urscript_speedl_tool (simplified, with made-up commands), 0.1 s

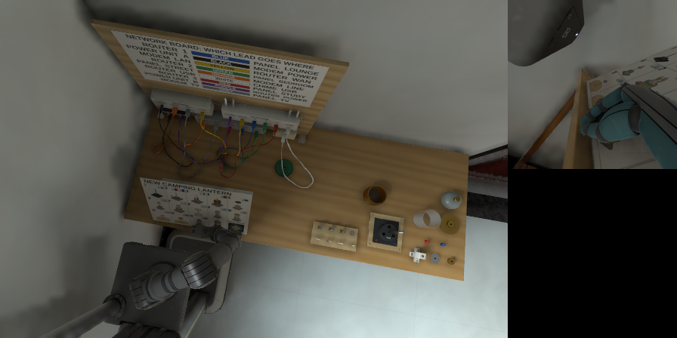R -232 1334 -19, -38 93 -1, -85 -34 40, 0, tips 13 37 104, 18 45 105, 4 41 105. Base. Camera 1356, 1 98 19, 100 -1 0

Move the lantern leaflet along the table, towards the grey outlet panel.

speedl(in_tool([-0.047, -0.072, -0.030, 0.00, 0.00, 0.00]), a=5)
rq_move(255)
set_thumb([0.000, 0.000, 0.000])
set_index([0.000, 0.000, 0.000])
set_middle([0.000, 0.000, 0.000])
set_base([0.000, 0.000, 0.00])
